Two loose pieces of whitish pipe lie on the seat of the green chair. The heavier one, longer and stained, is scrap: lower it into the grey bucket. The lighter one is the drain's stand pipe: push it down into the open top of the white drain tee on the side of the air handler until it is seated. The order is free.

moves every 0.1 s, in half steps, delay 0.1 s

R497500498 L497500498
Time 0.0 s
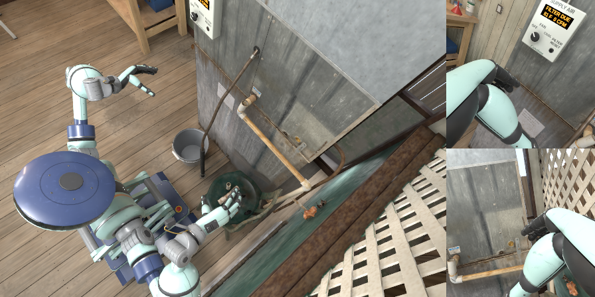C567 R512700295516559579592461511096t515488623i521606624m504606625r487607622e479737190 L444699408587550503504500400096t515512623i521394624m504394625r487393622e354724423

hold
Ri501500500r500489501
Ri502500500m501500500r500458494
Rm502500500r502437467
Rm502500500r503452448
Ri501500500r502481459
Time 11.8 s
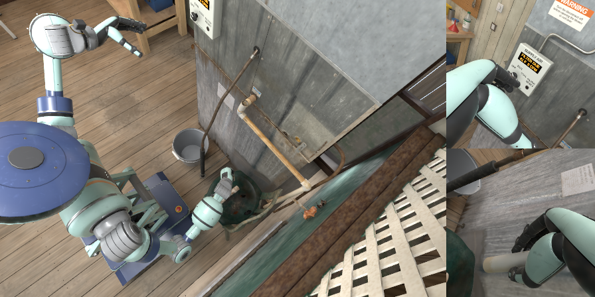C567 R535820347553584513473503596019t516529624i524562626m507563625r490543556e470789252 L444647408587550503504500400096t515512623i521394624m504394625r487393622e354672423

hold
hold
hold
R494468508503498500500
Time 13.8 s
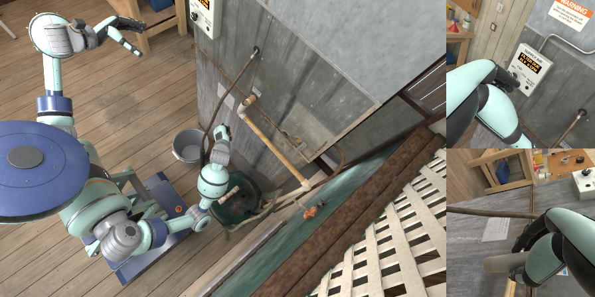C567 R522743375554574541453486587019t515529624i524562625m506563625r490543556e490770283 L444647408587550503504500400096t515512623i521394624m504394625r487393622e354672423

R484400533510494497500e539428538
R492402539508492499500e539422535
R505408545508492499500e531420539
R529422553508494499500e526420536
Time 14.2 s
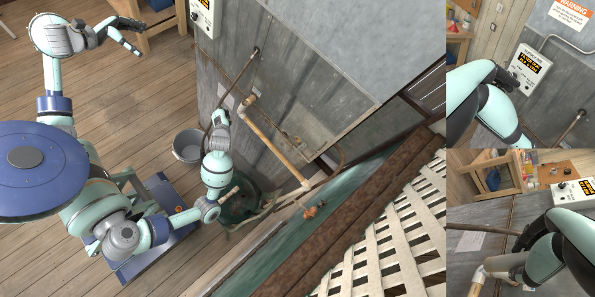C567 R520722384553571548449481584019t515529624i524562625m506563625r490543556e500755290 L444647408587550503504500400096t515512623i521394624m504394625r487393622e354672423

R547440561508494499500e521422532
R563460560507496497500e514430532
R568476556505496496500e510434527
R559486548504498498500e509436521
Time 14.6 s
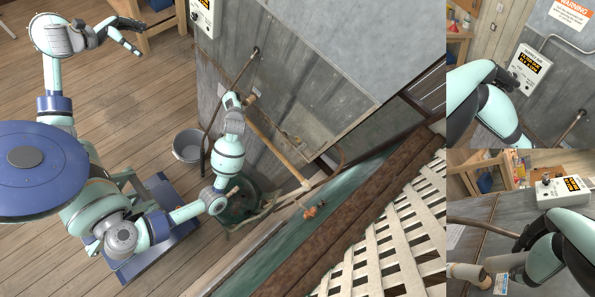C567 R531711398551568553445479581019t515529624i524562625m506563625r490543556e505738296 L444647408587550503504500400096t515512623i521394624m504394625r487393622e354672423

R547488534e507442515
R526492516503500500500e502464511
hold
hold
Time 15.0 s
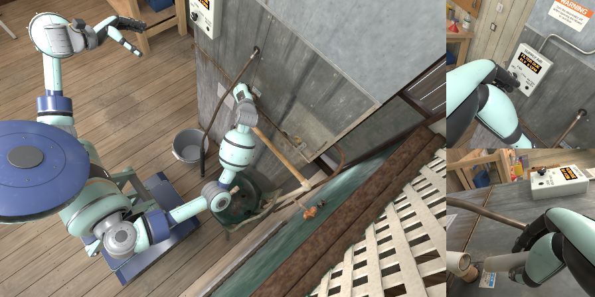C567 R540709404551567554445478580019t515529624i524562625m506563625r490543556e507727297 L444647408587550503504500400096t515512623i521394624m504394625r487393622e354672423

Rt500516495i498490497
hold
hold
hold
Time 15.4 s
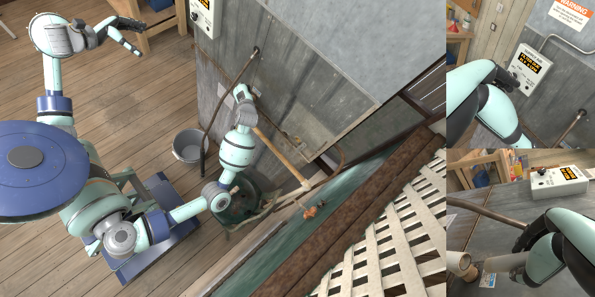C567 R540709404551567554444478580018t514529624i524562625m506563625r490543556e507728297 L444647408587550503504500400096t515512623i521394624m504394625r487393622e354672423

R495498497
hold
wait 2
R495512497
R494526498t503516495
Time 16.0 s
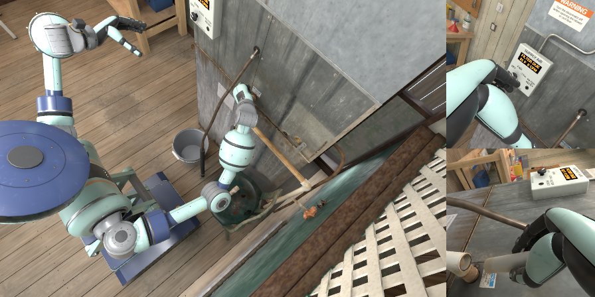C567 R540709404551567554444478580018t514529624i524562625m506563625r490543556e507728297 L444647408587550503504500400096t515512623i521394624m504394625r487393622e354672423

R493532500
R493528500500500500500
R492526497
R492520497
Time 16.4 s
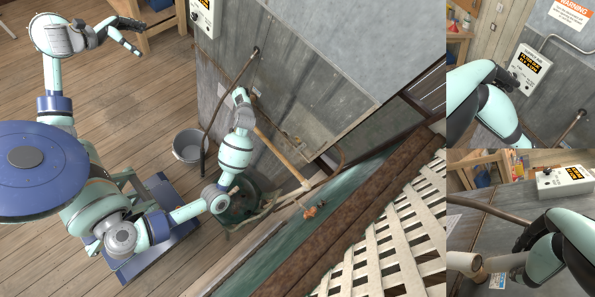C567 R539716405551567554444478580019t514529624i524562626m506563625r490543556e506732296 L444647408587550503504500400096t515512623i521394624m504394625r487393622e354672423

R494514498
R494508498
R492504494
R490502493499498502500
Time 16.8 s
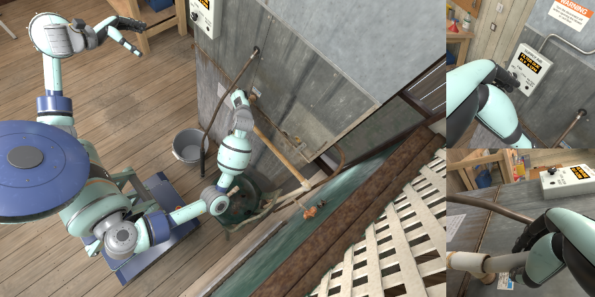C567 R539719405551567554444478580019t514529624i524562626m506563625r490543556e506735295 L444647408587550503504500400096t515512623i521394624m504394625r487393622e354672423

R492498494495498507500
R495494497493498510500
R502492501488496513500
R508492506484494518500
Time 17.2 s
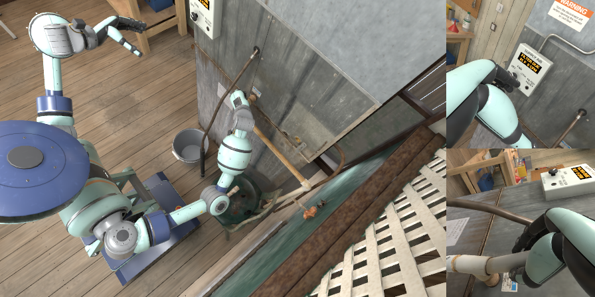C567 R538720404548571552445478580018t515529624i523562626m506563625r490543556e506734296 L444647408587550503504500400096t515512623i521394624m504394625r487393622e354672423

R510494507483494520500
R508494506484496518500
R508496506487496518500
R504498505488496516500
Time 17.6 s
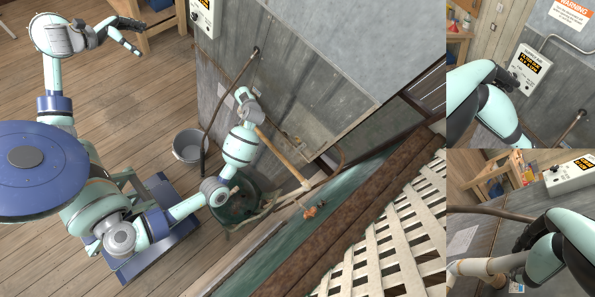C567 R540720406535582545444480581018t515529624i523562626m506563625r490543556e505723302 L444647408587550503504500400096t515512623i521394624m504394625r487393622e354672423

R502502504491498513500
R500502503493498510500
R498504499495498507500
R495504497
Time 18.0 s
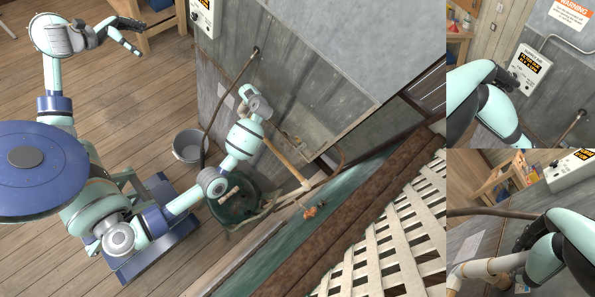C567 R542720407525589539445481581018t515529624i523562626m506563625r490543556e502713308 L444647408587550503504500400096t515512623i521394624m504394625r487393622e354672423

R493504495499500502500
hold
hold
R490498490
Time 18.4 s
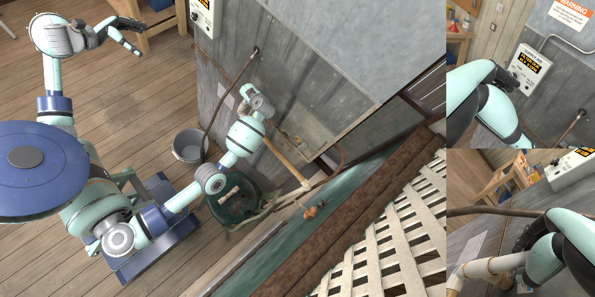C567 R542721408523590537444481581018t515529624i523562626m506563625r490543556e501710310 L444647408587550503504500400096t515512623i521394624m504394625r487393622e354672423

Rt502520494i498488496m500492497
R489504492500500497500t503530488i497483493m500487494
R490508493t504531487i497482493m500486494
R492512494501502498500t505533487i497481493m500485494
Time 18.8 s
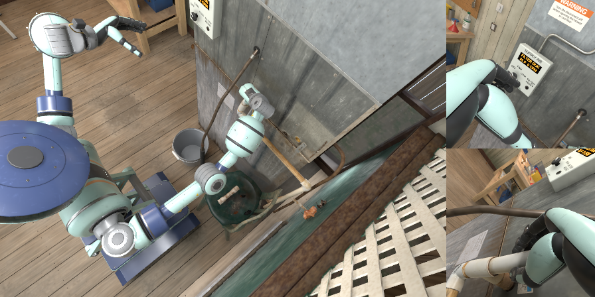C567 R542722408524590537444482581018t514529624i523562625m506563625r490543556e501710310 L444647408587550503504500400096t515512623i521394624m504394625r487393622e354672423

R493512493t505532487
R494518491
R495526494
R496530495 L502500501
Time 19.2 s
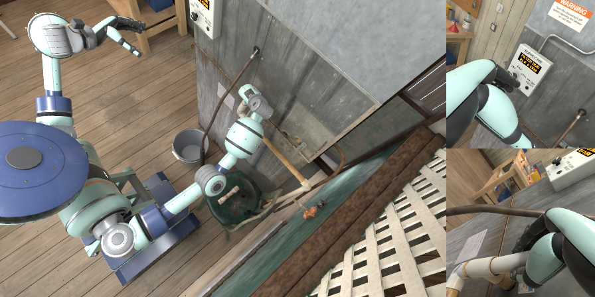C567 R542723408525589538445481581018t513530624i522562625m507563625r490543556e501712309 L444647407587550503504500400096t515512623i521394624m504394625r487393622e354672423

R498536496497500500500
R500542497t506533486i499483493m499484493
R500548497
R501554498
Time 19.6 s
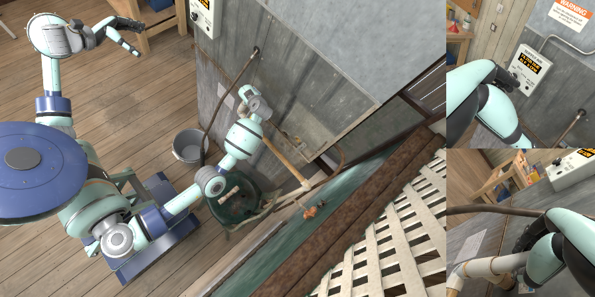C567 R542723408526588539444481581017t512530624i524561625m506563625r490543556e502713309 L443646407587550503504500400096t515512623i521394624m504394625r487393622e354672423

R501556498
R501556498
R504560498
hold
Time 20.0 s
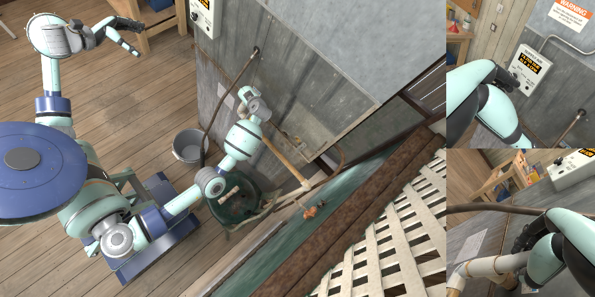C567 R542725408526588540444480581016t509531623i525560624m506563625r490543556e502715309 L443646407587550503504500400096t515512623i521394624m504394625r487393622e354672423

hold
hold
R502546497
R499534494
R496522495
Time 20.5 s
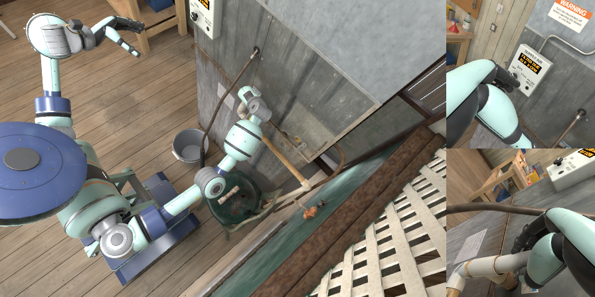C567 R542725408526588540444480581016t509531623i525560624m506564625r490543556e502715308 L443646407587550503504500400096t515512623i521394624m504394625r487393622e354672423

R495510494
R493500493
R493494493
R491494491
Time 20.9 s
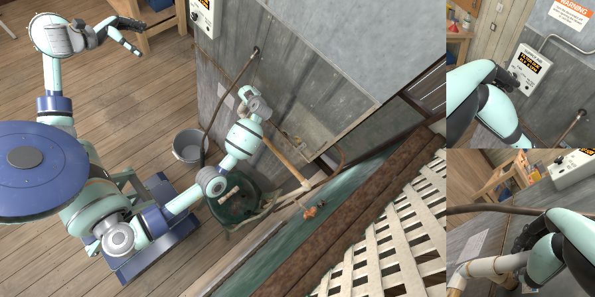C567 R542724408525589538445482581016t510531623i525560624m507564625r490543556e502714308 L444647408587550503504500400096t515512623i521394624m504394625r487393622e354672423

R493494490
hold
hold
Rt505524491i497488496m499487494
Rt502509498i499496499m500495498
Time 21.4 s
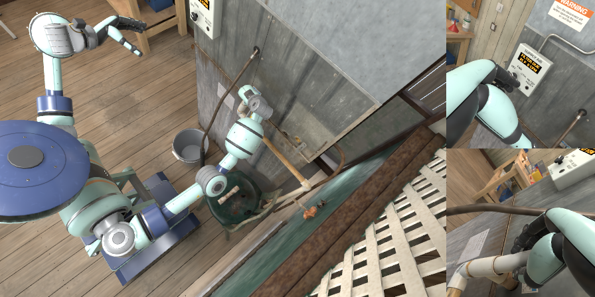C567 R542724408525589537444482581017t510530623i526560625m507564625r490543556e502713309 L445647408587550503504500400096t515512623i521394624m504394625r487393622e354672423

Rt500499500i500501500m500501500
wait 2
Rt500499500i499500500m500500499
Rt500497500i500502500m500502500
Rt502493500i499507500m500506500r500499503
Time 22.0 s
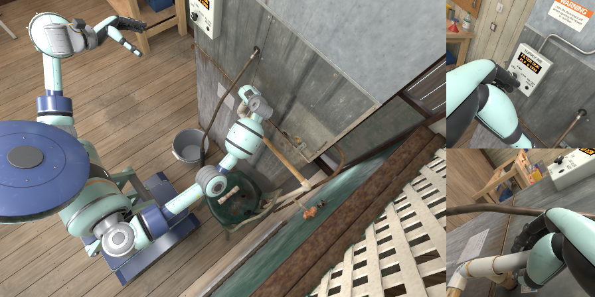C567 R542724408525589537444482581021t510528624i526563625m507566626r490543556e502713309 L444647408587550503504500400096t515512623i521394624m504394625r487393622e354672423

Rt503492500i499512499m500509499r500498506
Rt503493500i499511500m500507499r500497507
R492500494t503496501i499506501r500498506
hold
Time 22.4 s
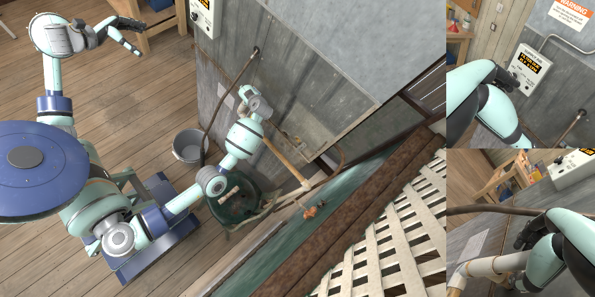C567 R542724408525589537445482581039t513520624i525574625m507575625r490541562e502713309 L444647408587550503504500400096t515512623i521394624m504394625r487393622e354672423

Ri499500500r500500502
hold
Rr500500501
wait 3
Li501500500r500508501
Li502500500m501500500r500538496
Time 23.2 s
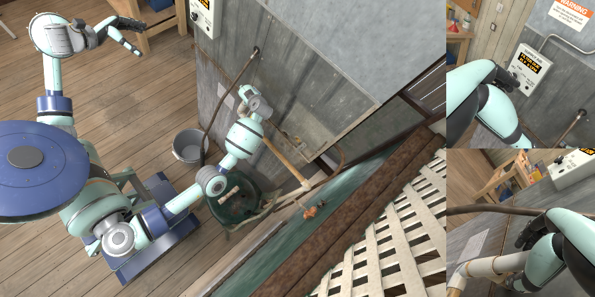C567 R542724408525589537445482581042t515518625i523575625m507576625r490540566e502713309 L444647408587550503504500400096t515512623i521394624m504394625r487393622e354672423

Lm502500500r502562471
Lr503551451
Li501500500r503523452
Lr501504474
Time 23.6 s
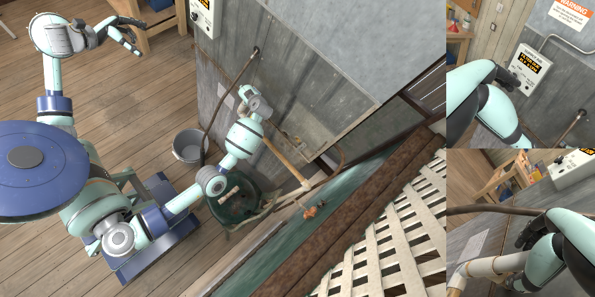C567 R542724408525589537445482581042t515518625i523575625m507576625r490540566e502713309 L444647408587550503504500400096t515512623i523394624m506394625r489456592e354672423

Lr500500492
Lr500500498
R493486490t500498499i500501500m500501500 L503506492502506504500t500499500m500501500
R495464487 L513520485505518511500
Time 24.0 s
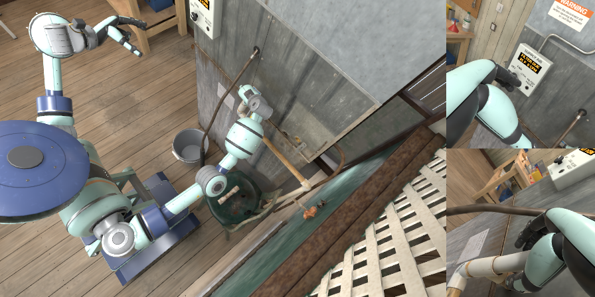C567 R542724408525589537445482581042t515518625i523575625m507576625r490540566e502713309 L444647408587550503504500400096t515512623i524395624m506394625r490460567e354672423

R494442481t500497500i500503500m500503500 L525532479506530516500i500502501
R489428475501500498500t500497500i500503500 L531542473508538520500t500499501m500501500
R481438469501500496500t500497500i500503500m499503500 L530542475509536519500t500498501i500502501m500503500
R470464466 L524532477508528513500
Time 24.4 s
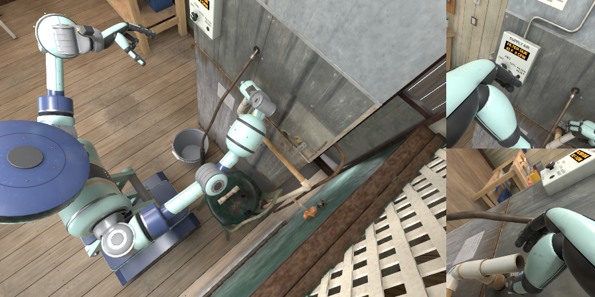C567 R542713406526589537444482581048t515515624i524578625m507578625r490540566e502706308 L449654403580560489484504401096t515511623i524396625m506395625r490460566e355675425

R464488464501500496500m500501500 L517524483506520509500i500501500
R461494465502502497500e508538489 L514520483504518508500e515514506
R458494465502502497500i500501500m500501500 L516522484504520508500t500499500i500498499m500501500
R450490457502500494500 L521530481507526510500t500498501i500496499
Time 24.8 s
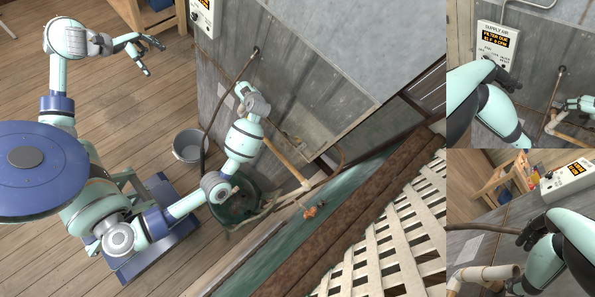C567 R536708399529588538445483582051t514514624i524580625m506580625r490540566e506714302 L454661399571567479466507406095t515509624i523401626m506397625r490460566e357678426

R440488440501500491500 L527540475512534511500t500492502i500499500m500505500r500500499
R440486422503502490500t501499500i500501500 L534548470513540512500t500498500i500499499m500502500r499500500
R453484407501502488500 L537554465513544512500t500497501m500502500r500500499
R473480397502502487500m500501500 L541558463515544510500t500486501i500505501m500507500r500500498
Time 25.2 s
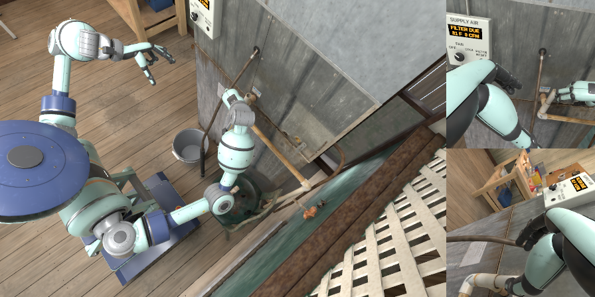C567 R525706387535585539445485582052t515513624i524581625m506581625r490540566e510723293 L460670395559575469444510418088t515504625i523400626m506401625r490460566e360682427

R494480395502502487500 L541562463519546508500t500501499i500501500m500501500r500500501
R510480394502502487500 L541562463518546506500t500502499i500501500m500501500r500500501
R517480394502502487500 L541562460519546504500t500497500i500504500m500504500r500500499e544534504
R519480395504502488500t500499500 L541564460520546502500t500502499i500499499m500501500r500500501e548536502
